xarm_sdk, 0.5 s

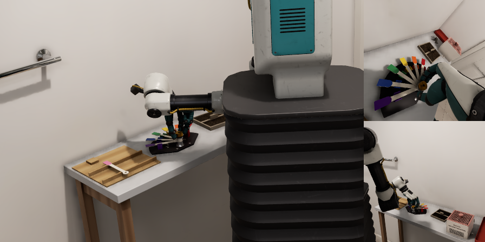R 324 -414 51, 0 0 -100, -50 -87 0, 31, tips 14 23 124, 24 69 126, 6 70 125, -10 41 59, -22 40 53. Base. Camera 81 1389 840, 12 -92 -38, -99 -9 -9
arm.set_servo_cartesian([323.6, -414.0, 50.6, 180.0, 0.0, -29.7])
arm.set_gripper_position(277)
arm.move_thumb(14.4, 23.4, 124.3)
arm.move_index(23.9, 69.4, 125.6)
arm.move_middle(5.7, 70.1, 125.4)
arm.move_ring(-9.7, 40.8, 59.1)
arm.move_little(-21.8, 40.2, 53.2)
base.move(0.0, 0.0, 0.0)

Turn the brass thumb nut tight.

arm.set_servo_cartesian([323.8, -414.5, 49.9, 180.0, 0.0, 4.2])
arm.set_gripper_position(280)
arm.move_thumb(14.1, 23.2, 124.3)
arm.move_index(23.9, 69.9, 125.6)
arm.move_middle(6.7, 70.2, 125.4)
arm.move_ring(-9.6, 40.8, 64.8)
arm.move_little(-21.2, 38.8, 58.6)
base.move(-0.1, 0.0, 0.0)
